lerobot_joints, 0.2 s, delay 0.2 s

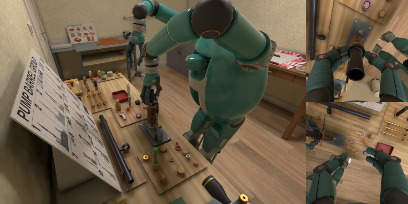R joints 115 66 -82 113 -76 76 -53, 446 -109 333, 21 15 -97, 57 -82 0, 45, tips 0 -32 146, 12 30 147, -12 30 147. L joints 123 51 -110 114 -71 60 -69, 399 92 204, 1 0 -100, -82 -57 0, 35, tips 0 26 145, 12 -27 146, -12 -25 146. Torso joints 475. Base. Camera 542 733 617, -19 -82 -54, -97 23 -1
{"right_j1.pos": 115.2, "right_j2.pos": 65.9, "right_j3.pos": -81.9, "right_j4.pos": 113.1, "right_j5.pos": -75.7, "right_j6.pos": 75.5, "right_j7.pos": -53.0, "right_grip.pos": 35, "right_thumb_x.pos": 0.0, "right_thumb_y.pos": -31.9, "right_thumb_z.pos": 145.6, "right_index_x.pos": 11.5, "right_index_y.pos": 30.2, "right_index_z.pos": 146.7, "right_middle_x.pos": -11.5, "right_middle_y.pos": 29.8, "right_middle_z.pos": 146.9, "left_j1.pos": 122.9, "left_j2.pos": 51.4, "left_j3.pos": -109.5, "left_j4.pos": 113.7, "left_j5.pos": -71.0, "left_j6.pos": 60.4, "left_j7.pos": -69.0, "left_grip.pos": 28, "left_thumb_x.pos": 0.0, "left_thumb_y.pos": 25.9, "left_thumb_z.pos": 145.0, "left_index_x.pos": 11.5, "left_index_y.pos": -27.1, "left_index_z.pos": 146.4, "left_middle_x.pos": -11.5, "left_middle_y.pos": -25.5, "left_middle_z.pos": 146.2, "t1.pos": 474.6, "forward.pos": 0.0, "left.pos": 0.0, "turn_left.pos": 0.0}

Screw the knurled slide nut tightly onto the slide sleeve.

{"right_j1.pos": 114.9, "right_j2.pos": 65.9, "right_j3.pos": -82.1, "right_j4.pos": 113.0, "right_j5.pos": -75.8, "right_j6.pos": 75.3, "right_j7.pos": -53.1, "right_grip.pos": 36, "right_thumb_x.pos": 0.0, "right_thumb_y.pos": -32.6, "right_thumb_z.pos": 145.4, "right_index_x.pos": 11.5, "right_index_y.pos": 29.8, "right_index_z.pos": 146.2, "right_middle_x.pos": -11.5, "right_middle_y.pos": 29.9, "right_middle_z.pos": 146.7, "left_j1.pos": 118.6, "left_j2.pos": 52.5, "left_j3.pos": -104.5, "left_j4.pos": 113.8, "left_j5.pos": -73.9, "left_j6.pos": 64.1, "left_j7.pos": -116.4, "left_grip.pos": 16, "left_thumb_x.pos": 0.0, "left_thumb_y.pos": 16.9, "left_thumb_z.pos": 143.0, "left_index_x.pos": 11.5, "left_index_y.pos": -18.1, "left_index_z.pos": 144.4, "left_middle_x.pos": -11.5, "left_middle_y.pos": -18.5, "left_middle_z.pos": 145.2, "t1.pos": 475.7, "forward.pos": -0.2, "left.pos": 0.0, "turn_left.pos": 0.0}
